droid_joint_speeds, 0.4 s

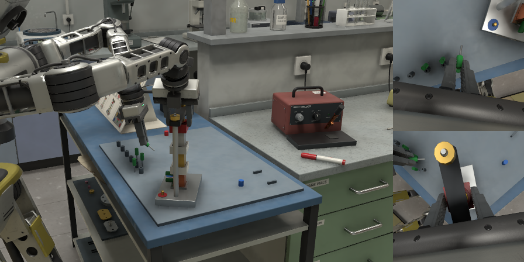R joints 101 10 -92 71 -70 74 -28, 503 62 222, 2 38 -92, 100 -5 0, 44. L joints 109 54 -116 128 -99 71 74, 381 192 114, 20 -1 -98, -2 -100 0, 10. Torso joints 433. Base. Camera 627 -1059 607, -6 94 -34, 100 7 0

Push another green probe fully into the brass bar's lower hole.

[0.00, 0.00, 0.00, 0.00, 0.00, 0.00, 0.00, 0.68, -0.22, -0.45, 0.02, 0.16, -1.00, 0.03, 0.90, 0.94, 0.000, 0.000, 0.000, 0.000]
